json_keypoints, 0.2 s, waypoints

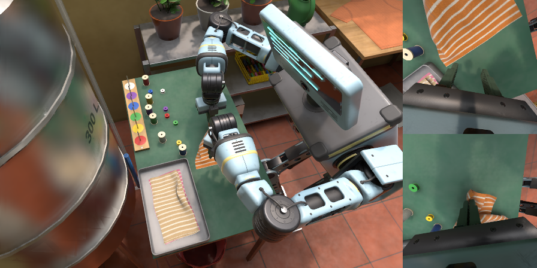R 418 -213 61, -1 0 -100, -100 -2 1, 2. L 446 -12 81, 1 -1 -100, -70 72 -1, 54. Base. Camera 647 458 983, -15 -54 -82, -96 27 0
{"right": {"points": [418.9, -213.1, 181.3, 429.2, -213.2, 61.2, 407.1, -213.6, 61.4]}, "left": {"points": [445.2, -11.0, 200.8, 420.2, 14.8, 80.5, 471.7, -38.2, 81.1]}, "base": [0.0, 0.0, 0.000]}

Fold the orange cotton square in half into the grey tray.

{"right": {"points": [416.8, -214.7, 181.3, 429.5, -215.3, 61.4, 405.2, -215.6, 61.3]}, "left": {"points": [435.2, -13.2, 200.8, 404.5, 10.1, 80.8, 466.0, -36.1, 80.8]}}
